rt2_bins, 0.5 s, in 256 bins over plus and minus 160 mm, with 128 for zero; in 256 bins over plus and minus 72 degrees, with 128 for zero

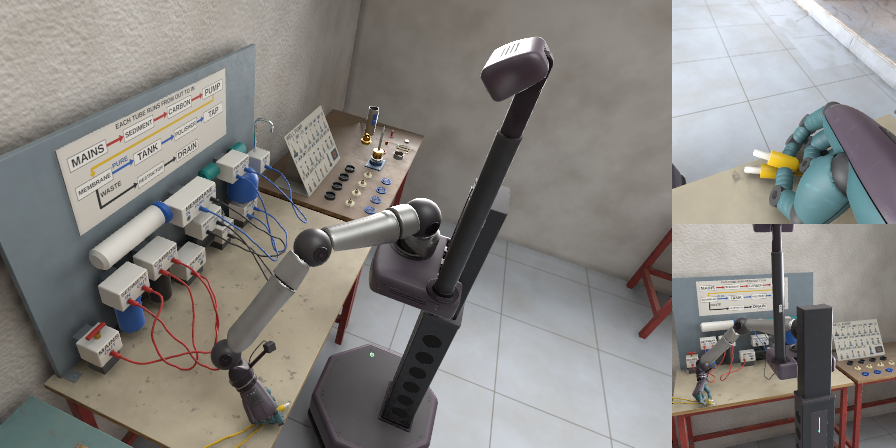R 250 491 9, -31 -35 -88, -74 67 0, 0, tips 17 37 104, 19 58 107, 7 44 65, -10 41 58, -22 41 53. Base. Camera 44 1063 1161, 19 -76 -62, -93 -35 14

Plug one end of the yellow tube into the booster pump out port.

0 137 124 167 128 128 119 255 128 128 128 128 128 128 128 129 126 128 129 127 128 129 127 128 128 128
